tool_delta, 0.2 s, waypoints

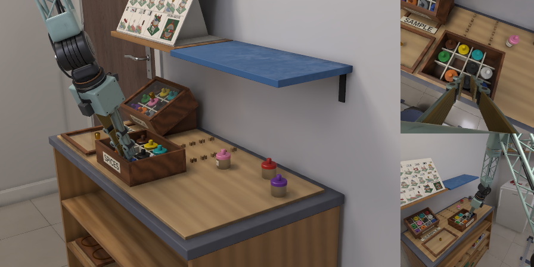R -238 570 1540, 27 91 30, 73 0 -68, 21. Base. Camera 1480, -1 33 95, 100 4 0

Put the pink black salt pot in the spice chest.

R505500488500500500500 B500500500
